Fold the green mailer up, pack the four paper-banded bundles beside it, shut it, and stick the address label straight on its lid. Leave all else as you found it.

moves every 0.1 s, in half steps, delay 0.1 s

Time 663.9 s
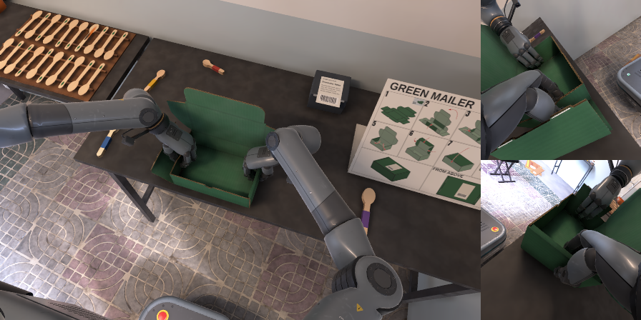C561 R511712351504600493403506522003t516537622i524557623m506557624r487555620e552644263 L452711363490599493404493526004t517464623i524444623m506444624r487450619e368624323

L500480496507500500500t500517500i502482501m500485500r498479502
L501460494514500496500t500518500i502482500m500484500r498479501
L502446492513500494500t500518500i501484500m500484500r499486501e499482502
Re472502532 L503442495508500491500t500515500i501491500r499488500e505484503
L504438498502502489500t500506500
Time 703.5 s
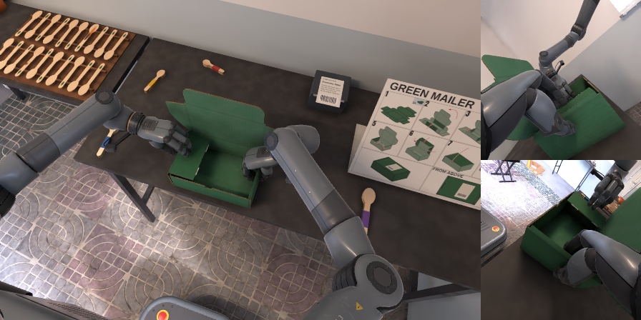C561 R511712351505600493403506522003t516536623i524556622m506556624r487554620e552643263 L457700364560578484425562523036t517494624i524443624m506441625r488467595e360658307

L514506492517496535500
Rt505531485m500495497r500495498 L513506494517496535500
L511510493517496535500
L511510493517498535500i500499499
L510512494515498534500
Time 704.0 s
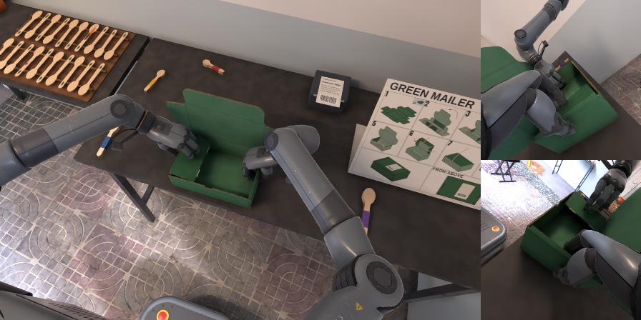C561 R511712351505600493403506522003t516536623i524556622m506556624r487554620e552644263 L459702363531595498409530528036t517494624i524443624m506441625r488467595e357648311

L508512493515498534500e545476535
L508512493517498535500
L506514494517498535500i500500501
L506516494514500536500
L506516494514500536500i500503501
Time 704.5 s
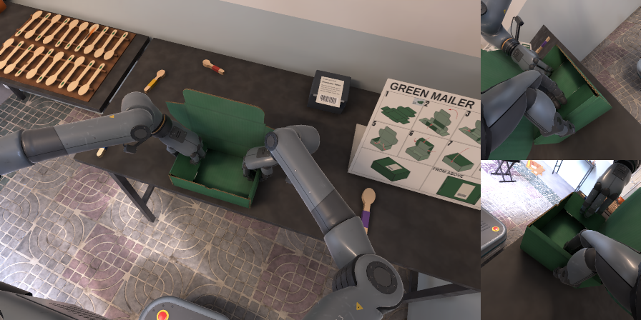C561 R511712351505600493403506522003t516536623i524556622m506556624r487554620e552643263 L460705362499599513404495529037t516495624i525442624m506441625r488467595e362640317

L504516493515500534500
L501518494517502535500
L501518494515502534500i500501499
L500516496514502529500i500498499
L493510496512504516500
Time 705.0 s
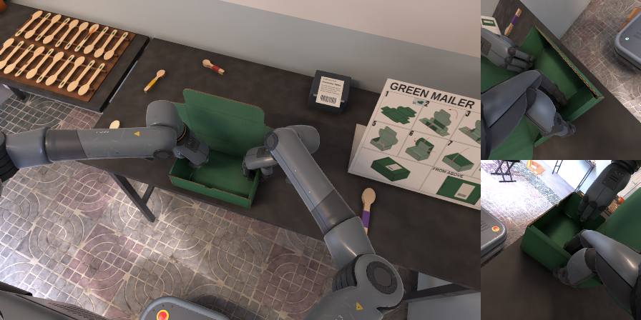C561 R511712351505600493403506522003t516536623i524556622m506556624r487554620e552643263 L460708362468591527412461526036t516496624i524445624m506441625r488467595e372638322

L485502498511506502500
R502508497 L480498498512506491500
L481496501511506485500
L481494501511506481500i500503500
L481494501510506475500i500505500
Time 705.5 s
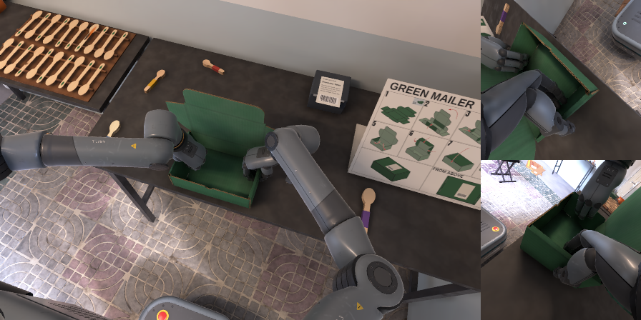C561 R511712351505600493403506522003t516536623i524556622m506556624r487554620e552643263 L457708362469587538413458526036t517493624i525440624m506441625r488467595e368637321

L481496501508506470500i499508499e463502481
L483498502505506468500i499510497
L487500502503502479500i499512495
L492502502i499508497
L497502501501500498500i500505497
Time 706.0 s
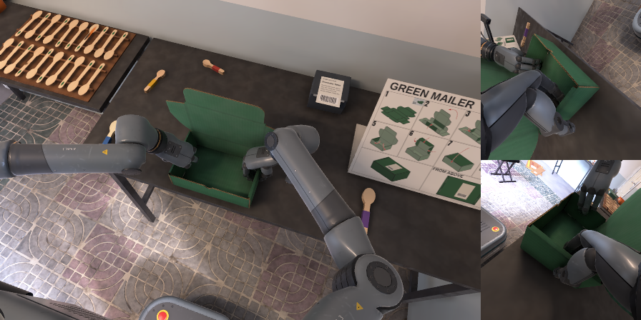C561 R510712351505600493403506522003t517536622i524556622m506556624r487554620e552644263 L454706363493589544406479528035t517493624i524443624m506441625r488467595e354637314

L497502501500500500500i500502498
Li500500498
Li500500499
hold
Li500504500
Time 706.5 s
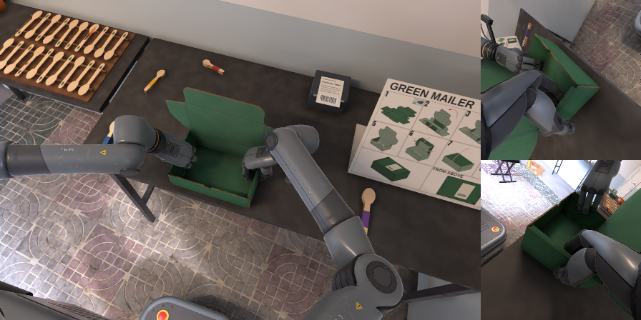C561 R510712351505600493403506521003t517537622i524556622m506556624r487554620e552644263 L454706363494589545406479528036t517493624i525440623m506441625r488467595e354637313

Li499507500
Rt505529486m500495498
L497504501500500500500i499509498
L496508500499500497500i499509497
L496512500499500495500i499508496
